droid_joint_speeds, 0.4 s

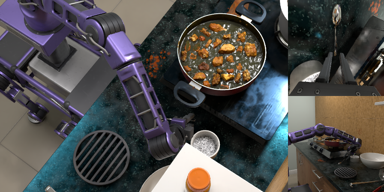R joints 4 68 -32 51 64 93 -60, 647 -36 33, -6 65 -75, -39 68 62, 22. Torso joints 79. Camera 928 -499 1444, -29 29 -91, 81 58 -7

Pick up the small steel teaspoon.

[-0.04, 0.03, -0.08, 0.01, 0.08, 0.02, -0.02, 0.72, 0.001]
